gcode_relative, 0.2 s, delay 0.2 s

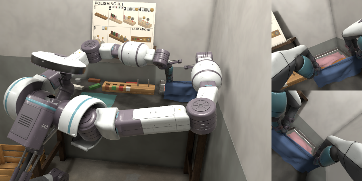R 879 -460 970, 27 -9 -96, 87 44 21, 0, tips 22 51 154, 30 70 156, 5 63 156. L 809 -290 970, 28 -11 -95, -87 -45 -21, 0, tips 18 -49 153, 30 -58 153, 6 -68 153. Base. Camera -586 -866 1582, 78 46 -43, 52 -85 3

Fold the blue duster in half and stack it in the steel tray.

T1 G91 G1 X1.6 Y0.8 Z-0.5
T2 G91 G1 X1.4 Y0.3 Z-0.5
